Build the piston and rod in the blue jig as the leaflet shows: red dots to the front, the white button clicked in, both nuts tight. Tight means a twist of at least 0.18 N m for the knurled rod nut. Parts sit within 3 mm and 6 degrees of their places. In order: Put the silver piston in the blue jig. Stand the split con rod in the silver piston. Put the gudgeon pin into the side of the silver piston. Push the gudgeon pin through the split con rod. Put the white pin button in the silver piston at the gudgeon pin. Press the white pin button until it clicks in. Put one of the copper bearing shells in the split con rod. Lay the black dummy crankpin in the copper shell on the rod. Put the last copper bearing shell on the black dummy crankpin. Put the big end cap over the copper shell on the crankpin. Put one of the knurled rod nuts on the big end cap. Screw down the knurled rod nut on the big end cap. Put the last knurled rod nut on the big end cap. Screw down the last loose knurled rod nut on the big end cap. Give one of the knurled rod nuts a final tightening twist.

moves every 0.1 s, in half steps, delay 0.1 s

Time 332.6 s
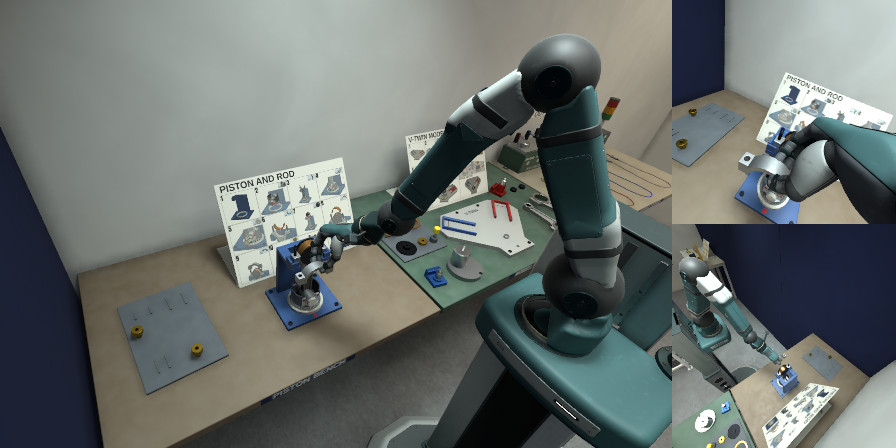C538 R505656414467592479446500584017t515531624i521563625m504563625e577531381

R500500500
R498498500
R486484501498500502500
R472468504498502504500
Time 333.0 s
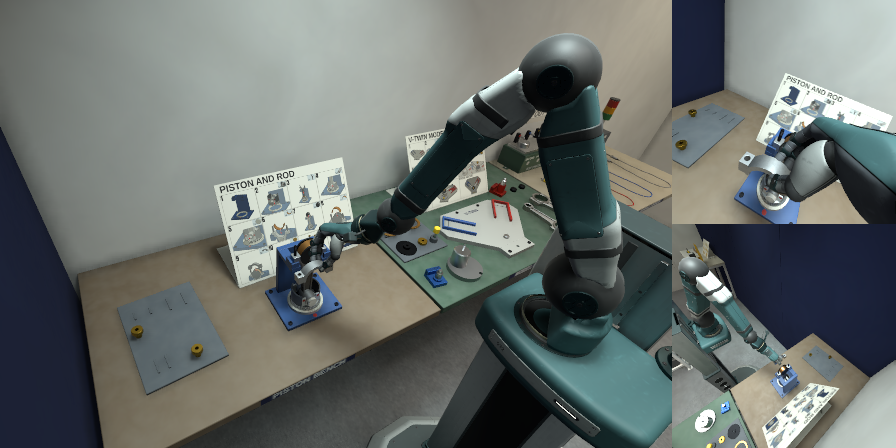C538 R505655414467592479446500584017t515531624i521563625m504563625e577531381

R455454508498502504500
R443448513498500504500
R434450521498500504500
R434458525498502504500
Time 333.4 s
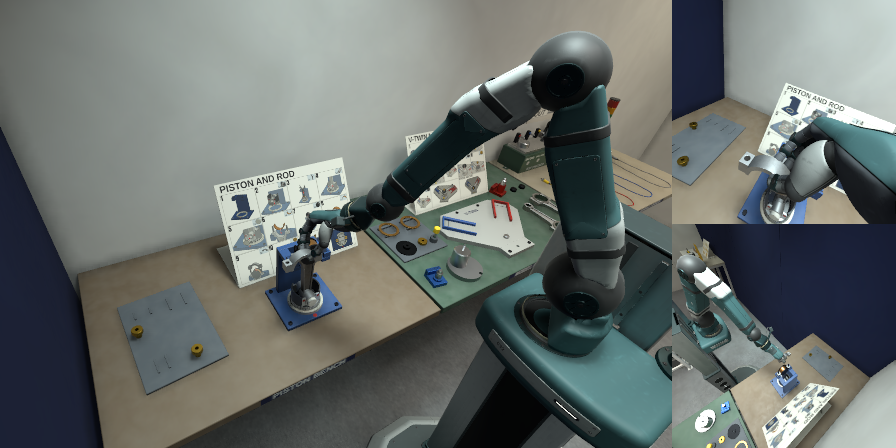C538 R495646416465591478447500585017t516531624i521563625m504563625e578530379

R442466525498502504500
R452472522
R473484514
hold
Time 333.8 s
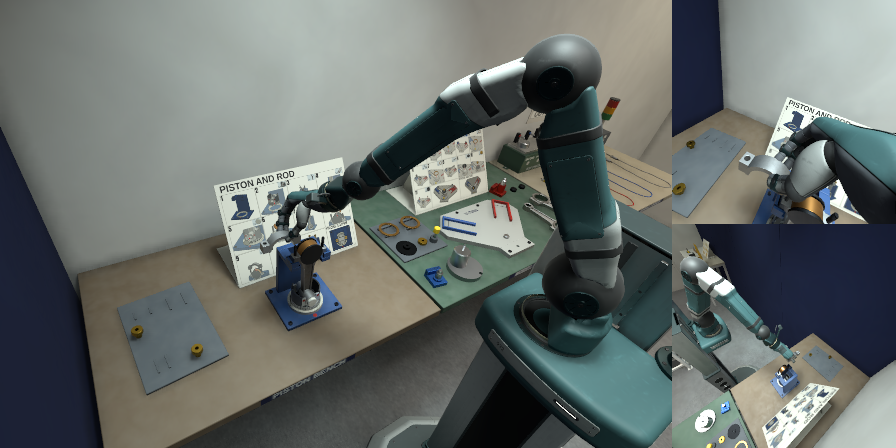C538 R483639421463590477448500585017t516531624i521563625m504563625e575531381

hold
hold
hold
B499500500
